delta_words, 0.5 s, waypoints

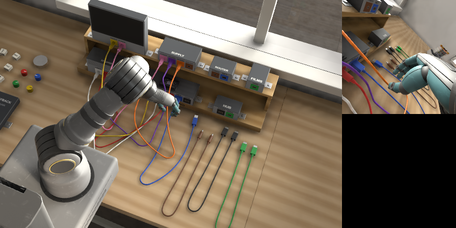R 42 1283 878, 13 99 5, 92 -10 -38, 19, tips 13 23 105, 20 55 105, 5 55 105. Base. Camera 2160, 3 83 56, 100 -4 0

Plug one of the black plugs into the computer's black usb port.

R right 152 up 2 near 35 tipaway 2 cw 2 tipleft 4 open 6t499497500i500503500m500503500 B500500500
